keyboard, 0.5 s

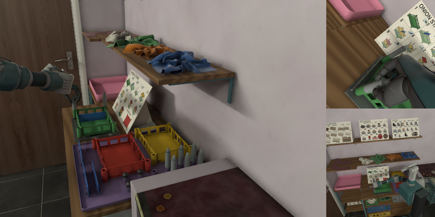R -537 549 1435, 6 100 -5, 80 -1 60, 14, tips 15 31 124, 21 61 125, 3 59 126, -13 54 121, -28 57 109. Base. Camera 679, 0 38 92, 100 -1 0

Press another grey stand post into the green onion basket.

> d1 f7 z5 thumb -2 -24 6 index 1 15 4 middle -1 11 4 ring 0 4 0 little 0 4 0
